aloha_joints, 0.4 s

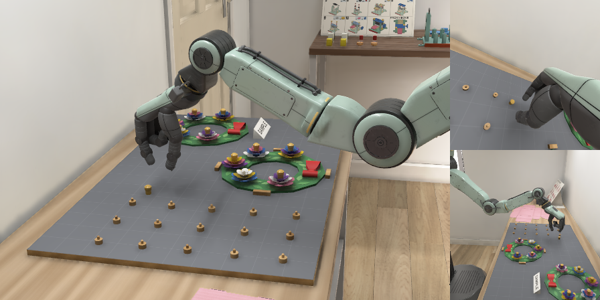R joints 15 45 71 -6 -79 8, 821 -195 88, 2 -1 -100, 91 -40 2, 18, tips 19 30 149, 20 81 150, 8 53 89, -13 48 80. Torso joints 544. Camera 461 947 550, 18 -92 -35, -98 -18 -3
[0.257, 0.785, 1.245, -0.098, -1.371, 0.146, 0.15, 0.019, 0.030, 0.149, 0.020, 0.081, 0.150, 0.008, 0.053, 0.089, -0.013, 0.048, 0.080, 0.544]

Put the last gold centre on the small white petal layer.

[0.236, 0.824, 1.072, -0.115, -1.225, 0.184, 0.16, 0.019, 0.030, 0.149, 0.020, 0.081, 0.150, 0.008, 0.053, 0.089, -0.013, 0.048, 0.080, 0.544]
